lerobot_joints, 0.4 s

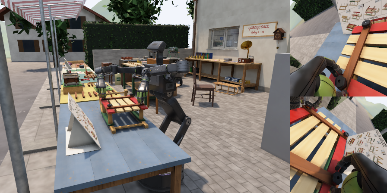R joints 94 28 -89 72 109 -60 -28, 582 -55 181, 1 0 -100, 37 93 1, 41, tips 15 19 124, 24 75 125, 6 75 126, -10 40 66, -22 40 59. L joints 125 54 -119 131 71 -90 112, 418 250 183, -1 -2 -100, -79 -61 1, 41, tips 15 -19 124, 24 -75 125, 6 -75 125, -10 -41 66, -21 -39 60. Torso joints 413. Base. Camera 1257 1432 592, -58 -78 -25, -80 60 0
{"right_j1.pos": 94.5, "right_j2.pos": 27.6, "right_j3.pos": -88.8, "right_j4.pos": 71.8, "right_j5.pos": 108.7, "right_j6.pos": -60.2, "right_j7.pos": -27.9, "right_grip.pos": 43, "right_thumb_x.pos": 14.8, "right_thumb_y.pos": 18.7, "right_thumb_z.pos": 124.2, "right_index_x.pos": 24.0, "right_index_y.pos": 74.7, "right_index_z.pos": 125.3, "right_middle_x.pos": 6.0, "right_middle_y.pos": 75.1, "right_middle_z.pos": 125.6, "right_ring_x.pos": -9.9, "right_ring_y.pos": 40.1, "right_ring_z.pos": 66.2, "right_little_x.pos": -21.8, "right_little_y.pos": 39.5, "right_little_z.pos": 59.1, "left_j1.pos": 125.1, "left_j2.pos": 53.8, "left_j3.pos": -119.0, "left_j4.pos": 131.3, "left_j5.pos": 71.0, "left_j6.pos": -89.8, "left_j7.pos": 112.2, "left_grip.pos": 43, "left_thumb_x.pos": 14.9, "left_thumb_y.pos": -18.8, "left_thumb_z.pos": 124.3, "left_index_x.pos": 23.6, "left_index_y.pos": -74.8, "left_index_z.pos": 125.4, "left_middle_x.pos": 5.8, "left_middle_y.pos": -75.0, "left_middle_z.pos": 124.9, "left_ring_x.pos": -9.9, "left_ring_y.pos": -40.6, "left_ring_z.pos": 65.6, "left_little_x.pos": -21.4, "left_little_y.pos": -38.6, "left_little_z.pos": 59.9, "t1.pos": 412.7, "forward.pos": 0.0, "left.pos": 0.0, "turn_left.pos": 0.0}

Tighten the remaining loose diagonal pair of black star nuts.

{"right_j1.pos": 94.6, "right_j2.pos": 27.6, "right_j3.pos": -89.0, "right_j4.pos": 71.9, "right_j5.pos": 108.5, "right_j6.pos": -60.0, "right_j7.pos": -27.3, "right_grip.pos": 33, "right_thumb_x.pos": 14.8, "right_thumb_y.pos": 23.7, "right_thumb_z.pos": 124.2, "right_index_x.pos": 24.0, "right_index_y.pos": 69.8, "right_index_z.pos": 125.3, "right_middle_x.pos": 6.0, "right_middle_y.pos": 70.1, "right_middle_z.pos": 125.6, "right_ring_x.pos": -9.8, "right_ring_y.pos": 40.1, "right_ring_z.pos": 65.6, "right_little_x.pos": -21.6, "right_little_y.pos": 39.6, "right_little_z.pos": 59.2, "left_j1.pos": 125.2, "left_j2.pos": 54.2, "left_j3.pos": -118.9, "left_j4.pos": 131.4, "left_j5.pos": 71.0, "left_j6.pos": -89.6, "left_j7.pos": 111.5, "left_grip.pos": 33, "left_thumb_x.pos": 14.9, "left_thumb_y.pos": -23.8, "left_thumb_z.pos": 124.3, "left_index_x.pos": 23.6, "left_index_y.pos": -69.8, "left_index_z.pos": 125.4, "left_middle_x.pos": 5.8, "left_middle_y.pos": -71.0, "left_middle_z.pos": 124.9, "left_ring_x.pos": -9.9, "left_ring_y.pos": -40.6, "left_ring_z.pos": 64.7, "left_little_x.pos": -21.2, "left_little_y.pos": -38.6, "left_little_z.pos": 59.9, "t1.pos": 412.7, "forward.pos": 0.1, "left.pos": -0.2, "turn_left.pos": 0.0}
